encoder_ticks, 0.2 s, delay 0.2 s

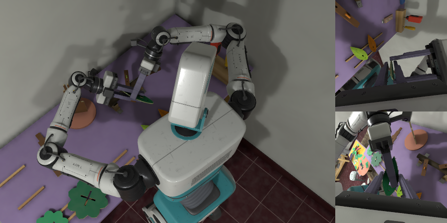R joints 94 40 -80 107 -60 69 -153, 388 -2 268, -15 62 -77, 58 -58 -57, 57. L joints 74 33 -71 88 -44 80 -136, 376 -14 245, -52 -73 -45, 15 -60 78, 20. Torso joints 383. Base. Camera -269 353 1422, 38 -31 -87, -60 -80 2
3120,2505,1136,3269,1369,2833,303,57,2890,2424,1239,3053,1552,2957,505,20,383,0,0,2048

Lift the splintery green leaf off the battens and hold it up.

3119,2506,1136,3268,1370,2833,301,82,2890,2424,1239,3053,1552,2958,505,0,383,0,0,2048
